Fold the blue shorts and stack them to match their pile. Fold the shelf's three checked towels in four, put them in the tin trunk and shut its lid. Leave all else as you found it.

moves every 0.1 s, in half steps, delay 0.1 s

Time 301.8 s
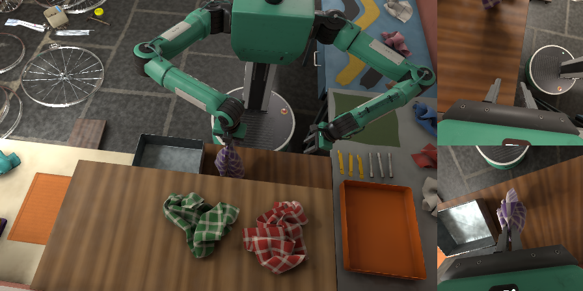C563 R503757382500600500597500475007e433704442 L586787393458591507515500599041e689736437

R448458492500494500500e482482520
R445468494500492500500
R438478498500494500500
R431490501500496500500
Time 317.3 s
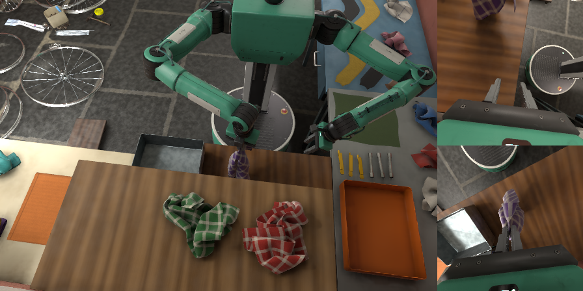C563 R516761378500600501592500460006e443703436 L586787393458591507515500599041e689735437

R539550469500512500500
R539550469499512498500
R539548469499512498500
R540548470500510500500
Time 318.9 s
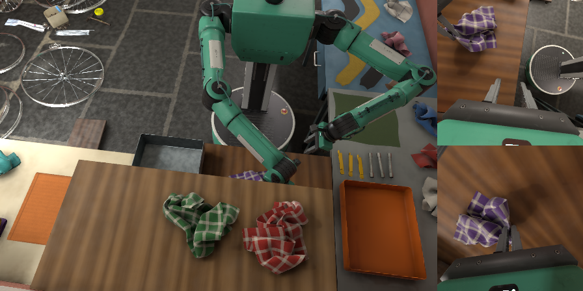C563 R551804349500600501578501438006e495731422 L587787393458591507515500599041e689735437

R507508495499502498500
hold
hold
hold
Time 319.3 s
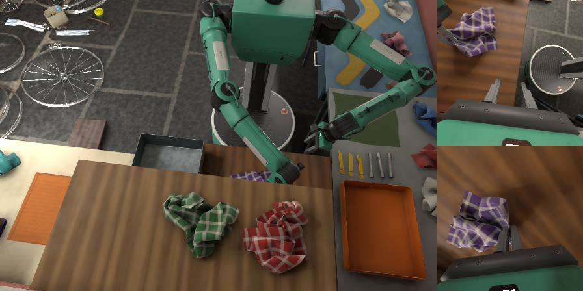C563 R554807347500600501578500437006e501734422 L587787393458591507515500599041e689735437

hold
hold
R498498504498500501524 L501494502499500503500
L503486501500500507497
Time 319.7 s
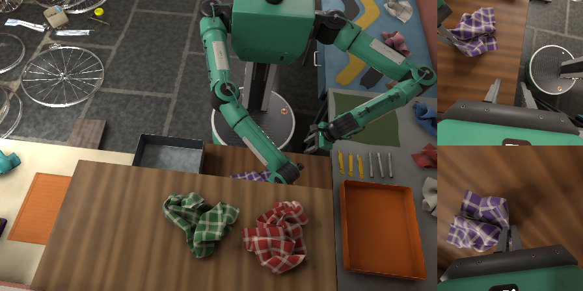C563 R554807347500600500578500437006e501734422 L587787393458591507515500599041e689735437

R498496504 L504480499501500512500
R498494504 L507476500503500515500
R498484504500506500500 L507474500503500515500
R497470507500512500504 L508472497501500516500
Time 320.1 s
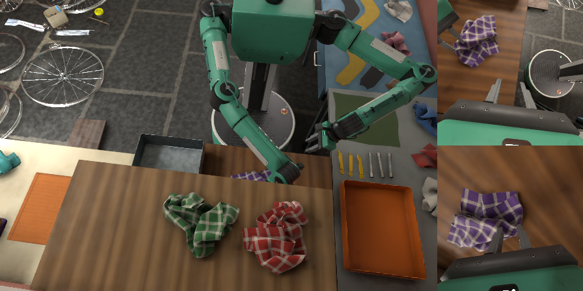C563 R554806347500600500578500437030e500733422 L588784392451587508515500599038e691735440

R495458511500520500500 L506472498502500518500
R495454513501528497500 L507472500502500518500
R494468516501532497500 L507472500501500516497
R491484523500532500500 L507472500501500516500
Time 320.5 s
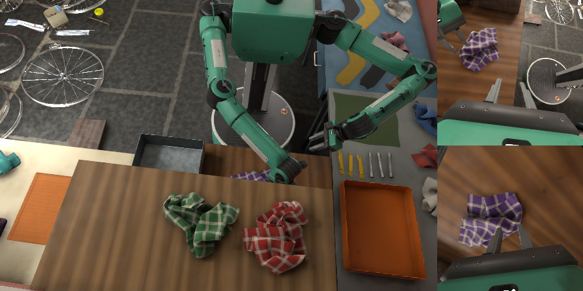C563 R553799349500600500568500426034e496729422 L590779392441580509515500599038e695735444

R494494526500532500500 L509472499502500518500
R492494524500534500500 L509472499502500518500
R492494524500534500500 L506472498501500516500
R492494524500532500500 L506472498503500515500
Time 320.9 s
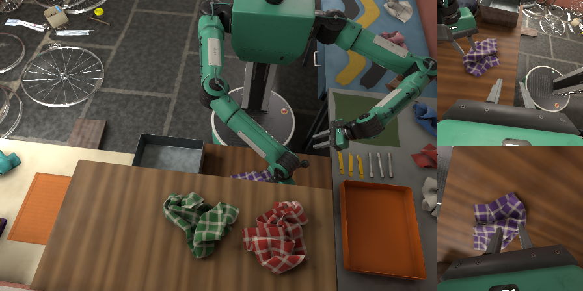C563 R552797353500600500548500412034e490726422 L592773391431572511515500599035e697735448

R492494524500532500500 L504472499504500517500
R491494526500534500500 L503472498502500518500
R494494526502532499500 L502470496501500516500
R492494524502532499500e487486502 L502470496501500516500
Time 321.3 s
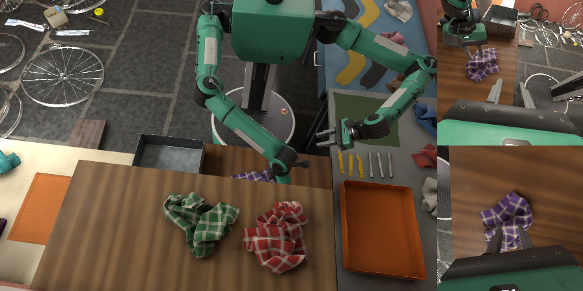C563 R551796358500600500525500403034e484724422 L593767390423562512515500599035e699736451

R492496524500532500500e487488502 L502472496502500518500e502500503
R494500526500532500500 L503470498502500518500
R494506526500534500500 L501468497501500516500
R494512526500534500500 L501472497503500515500
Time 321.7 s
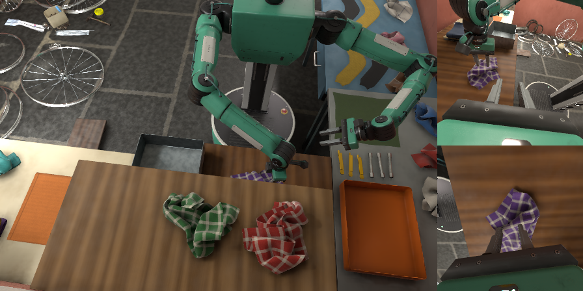C563 R550796363500600500501500400034e480721422 L594761389416552513515500599035e700736453

R496512527500532500500 L502472496504500517500
R496514527499532498500 L503472498502500518500
R496514527499532498500 L503470498501500516500
R494514526502532499500 L503470498501500516500
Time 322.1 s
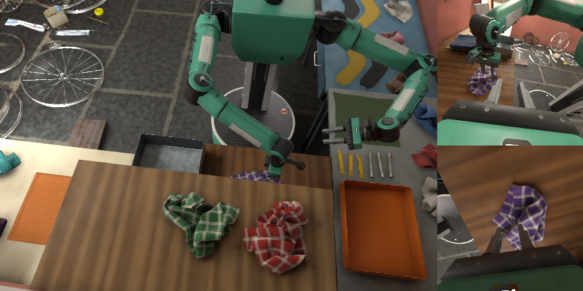C563 R549799368500600500476500403034e476721423 L595756388410541514515500599035e700737454

R494512523502528499500 L503474498501500516500
R496510519500524500500 L503476498502500513500
R497506517500520500500 L502480499501500509500
R498504511500514500500 L500486500502500506500
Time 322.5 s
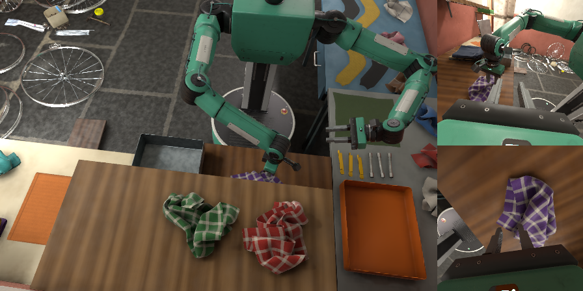C563 R548802373500600500456500410034e474721423 L596750386406531514515500599035e701738455

R498502508 L498494501501500504500
hold
hold
hold
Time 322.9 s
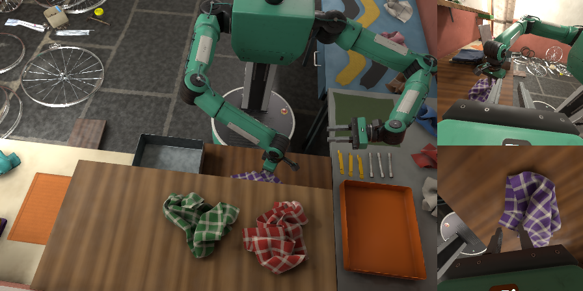C563 R548803375500600500450500413034e473722423 L596749386405527515515500599035e701738455

hold
L498496504
L496496505
hold
L497498502
hold
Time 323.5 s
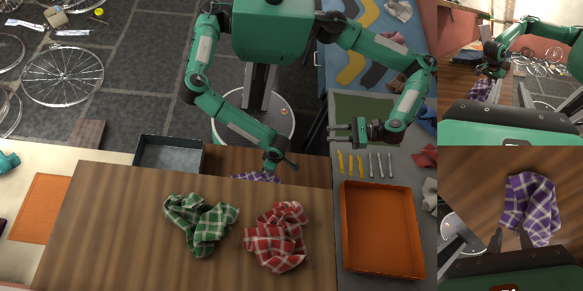C563 R548803375500600500450500413034e473722423 L595749386405527515515500599035e701738455

hold
R499506506
R500516510500496500500
R500528514500494500500
R501536516500492500497
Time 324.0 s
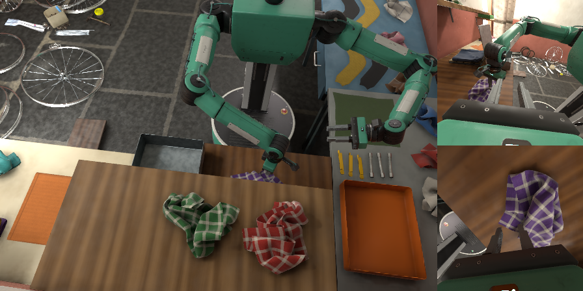C563 R548805376500600500452500412034e473722423 L595749386405527515515500599035e701738455

R501540516500490500500
R503538515500490500500
R502534511
R500532507
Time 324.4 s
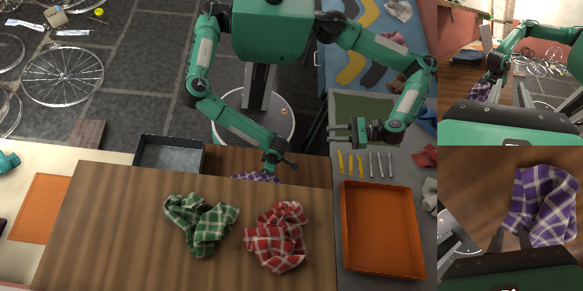C563 R549814378500600501458500409031e474727423 L595749386405527515515500599035e701738455

R498524504
R498514501
R498506501
hold
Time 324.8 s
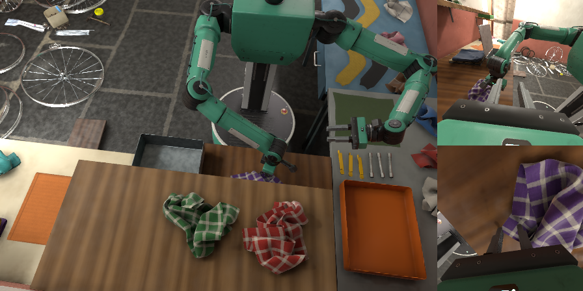C563 R549819379500600501458500409031e475730423 L595749386405527515515500599035e701738455

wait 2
R499500503
R499502503
R498504501
R498504501
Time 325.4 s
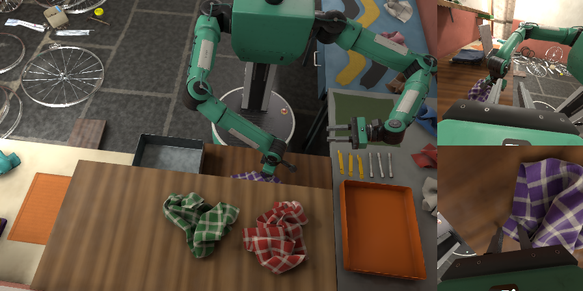C563 R549819379500600500458500409031e475731423 L595749386405527515515500599035e701738455

R498504501
R498506501
hold
hold
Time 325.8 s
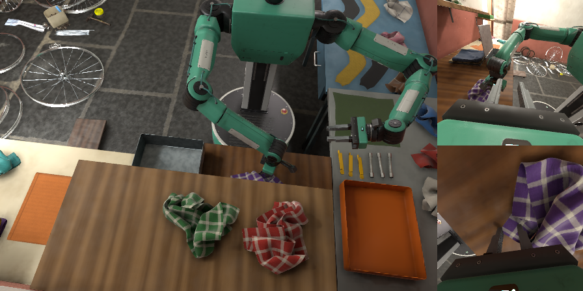C563 R549820379500600500458500409031e475731423 L595748387405527515515500599035e701738455

R497504502500498500490
hold
hold
R499504503497500499497
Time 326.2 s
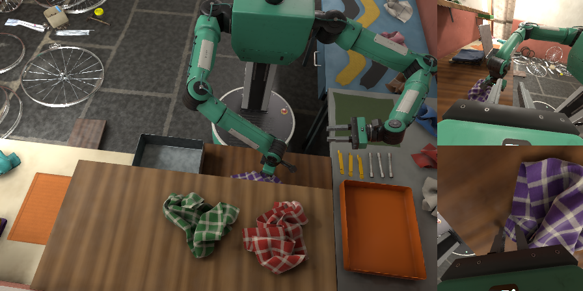C563 R549820379500600501458500409022e475731423 L595749386405527515515500599035e701738454

hold
R499504503500500500500
R498504501500500500492
hold
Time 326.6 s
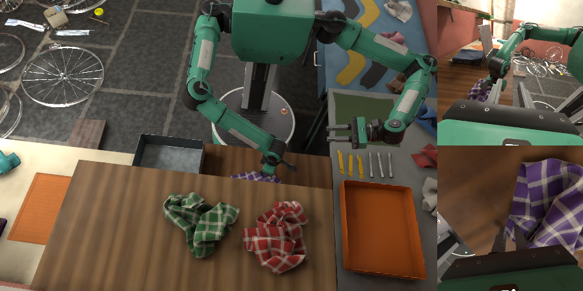C563 R549820379500600500458500409011e475731423 L595749386405527515515500599035e701738454

R497504502
hold
R497504502500500500495
R497504502500500500495
R497504502500500500495
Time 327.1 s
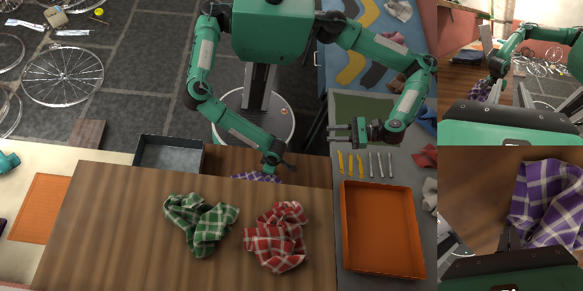C563 R549820379500600500458500409002e474731423 L595749386405527515515500599035e701738455

hold
hold
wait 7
R497498502
R498492504
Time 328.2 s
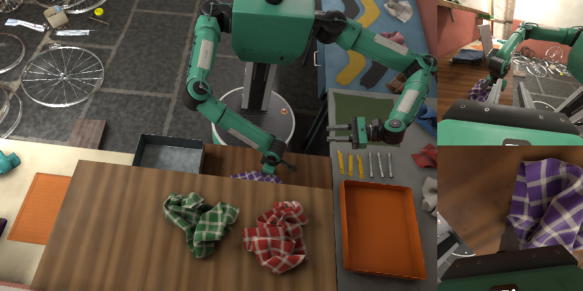C563 R549820379500600500458500409000e474731423 L595749386405527515515500599035e701738454

R499480503
R499470503
R499468503
R499470503
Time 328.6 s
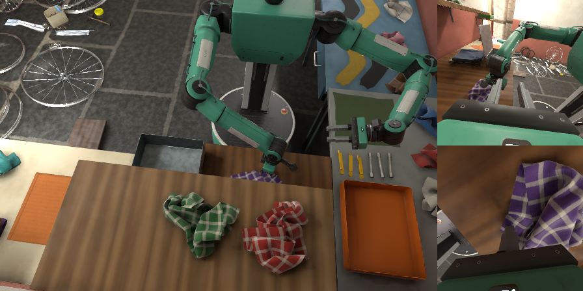C563 R549816379500600500458500409000e474729423 L595749386405527515515500599035e701738455

R498480501
hold
hold
R496500501500498500540
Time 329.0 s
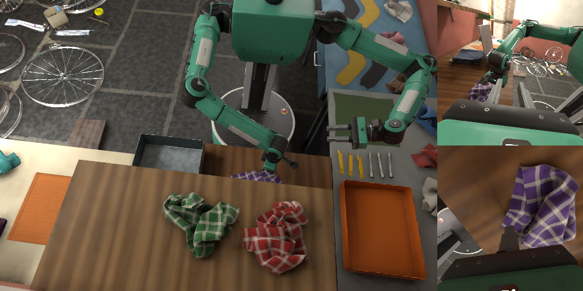C563 R549813379500600500458500409000e473727423 L595749386405527515515500599035e701738455

R491502501500496500540
R491504501500496500534
R494506502500496500500
R497508502
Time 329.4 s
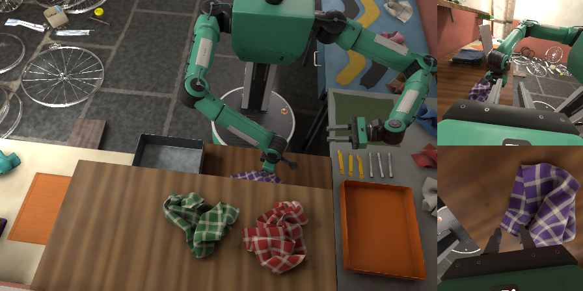C563 R548813379500600500460500408042e472727423 L595749386405527515515500599035e701738455

R497512502
R498512501
R498512501
R498512501
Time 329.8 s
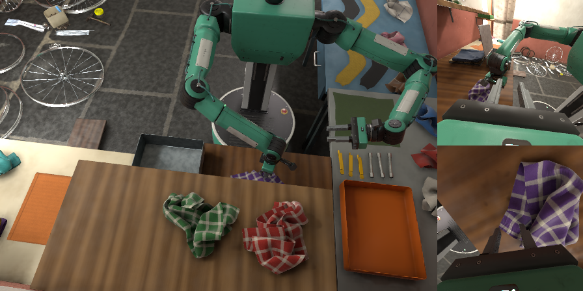C563 R548816379500600500461500408042e473729423 L595749386405527515515500599035e701738455

R499512503
hold
hold
hold
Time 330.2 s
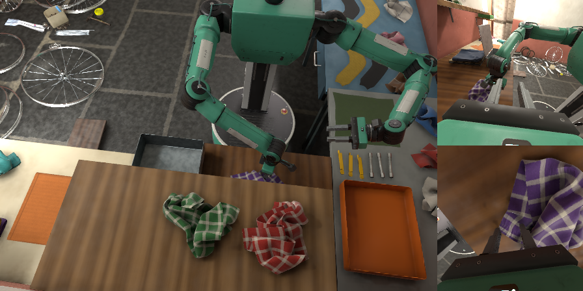C563 R548818378500600500461500408042e473730423 L595749386405527515515500599035e701738455

R497500502
R497504502
R499506503
R499504503
R498504501
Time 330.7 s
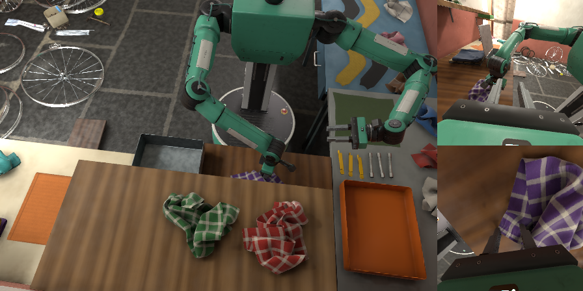C563 R548819379500600500461500408042e473731423 L595749386405527515515500599035e701738455

R498504501
R498506501
hold
R498504501500500500495
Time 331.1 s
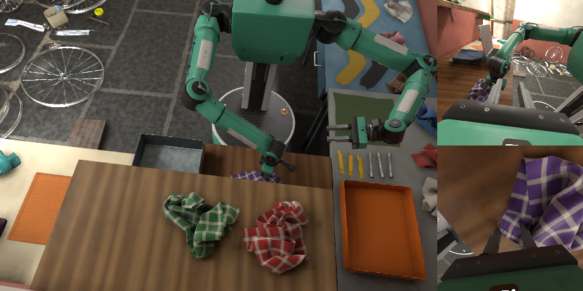C563 R548820379500600500461500408042e473731423 L595748386405527515515500599035e701738455

hold
R498504501498500501497
hold
R498504501499500498497
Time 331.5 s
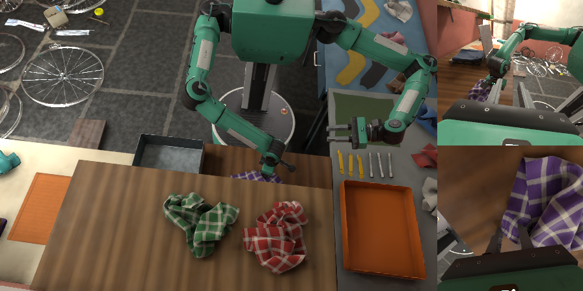C563 R548820379500600500461500408034e474731423 L595749386405527515515500599035e701738454

hold
hold
hold
R497504502498500501495
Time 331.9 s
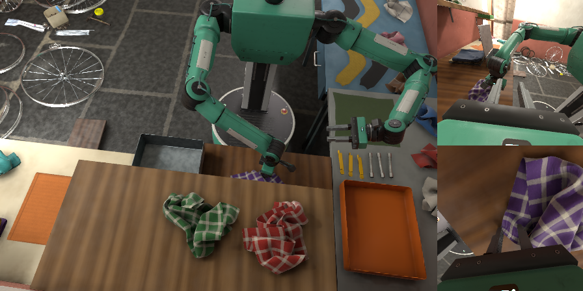C563 R548820379501600500462501408032e473732423 L595749386405527515515500599035e701738454

hold
R498504501500500500497
hold
R497504502498500501497
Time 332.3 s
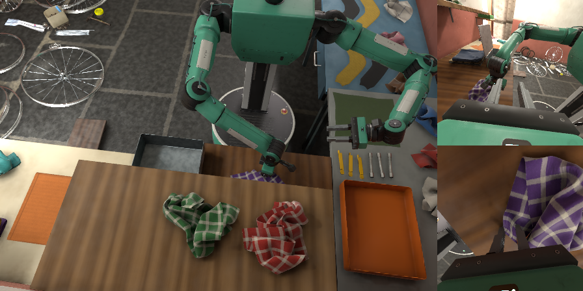C563 R548820379500600500462500408024e473731423 L595749386405527515515500599035e701738455

hold
hold
hold
R498504501500500500495
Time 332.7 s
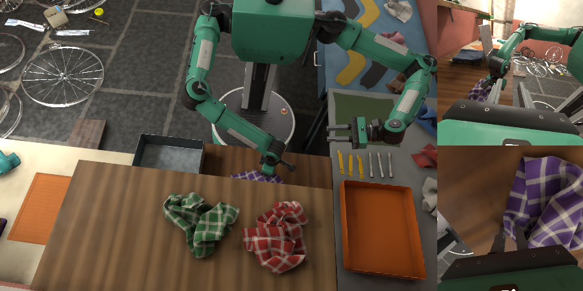C563 R548820379500600500462500408021e473731423 L595749386405527515515500599035e701738455

hold
hold
hold
R497504502500502500494
hold
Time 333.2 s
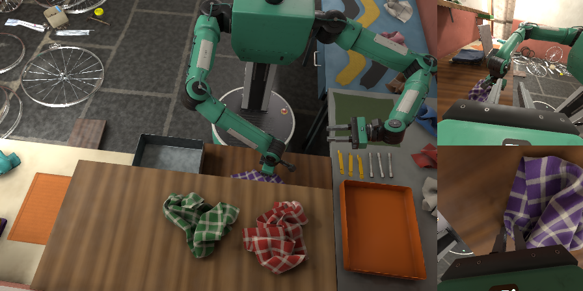C563 R548820379500600500462500408016e473731423 L595749386405527515515500599035e701738454

hold
hold
R498504501498500501497
hold
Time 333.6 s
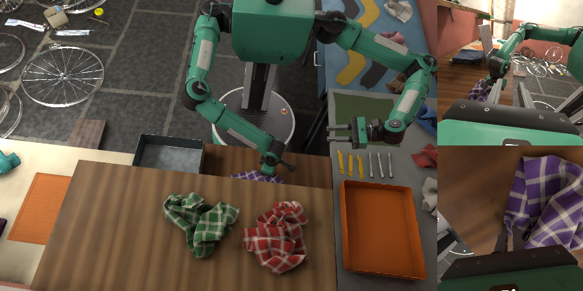C563 R548820379500600500461500408006e473731423 L595749386405527515515500599035e701738455

hold
hold
R497504502500500500495
hold
hold
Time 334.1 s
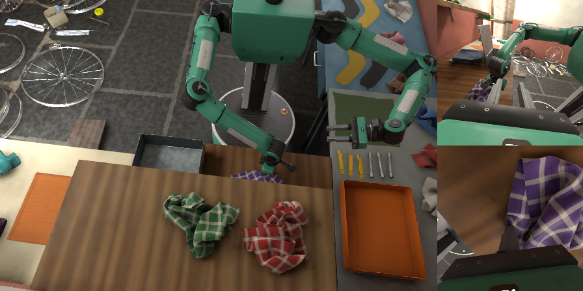C563 R548820379500600500461500408000e474731423 L595749386405527515515500599035e701738454

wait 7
R498498501
R498490501
R498480501
R497470502499498498500
R497468502
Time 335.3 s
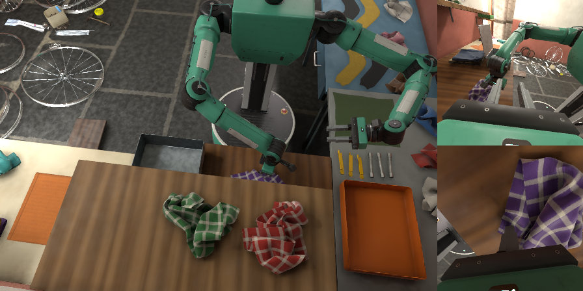C563 R548818378500600500461500408000e473730423 L595749386405527515515500599035e701738454

R497470502
R498472501
R499476503
R499480503
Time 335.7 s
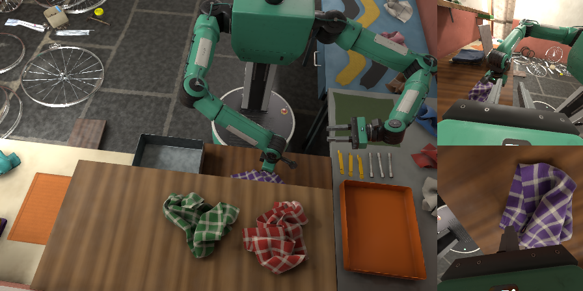C563 R548812378500600500462500408000e472727423 L595749386405527515515500599035e701738455

R498486501
hold
hold
hold
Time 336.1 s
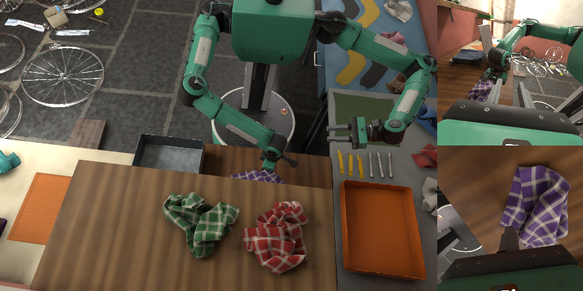C563 R548809378500600500462500408000e471725423 L595749386405527515515500599035e701738455

hold
R498510497
R496524491
R495530486
R497528488
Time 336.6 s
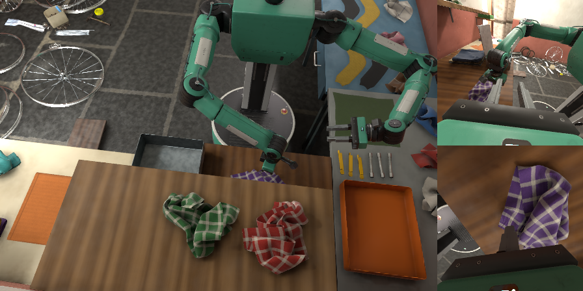C563 R547812377500600500462500408000e472727423 L595749386405527515515500599035e701738455

R499530491500500500500
R499530496
R498518501
hold
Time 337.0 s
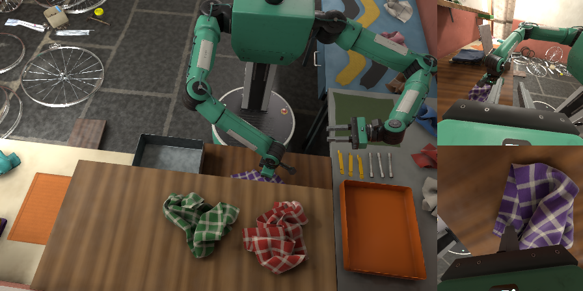C563 R547819375500600500462500408000e474732423 L595749386405527515515500599035e701738455

hold
R498498501
hold
R498500501
R499500503
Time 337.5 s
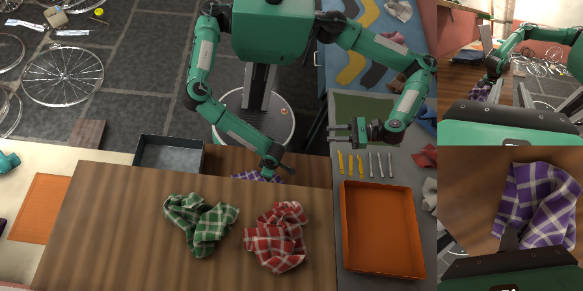C563 R547819375500600500462500408000e474732423 L595749386405527515515500599035e701738455

R499502503
R499502503
R498502501
R498504504
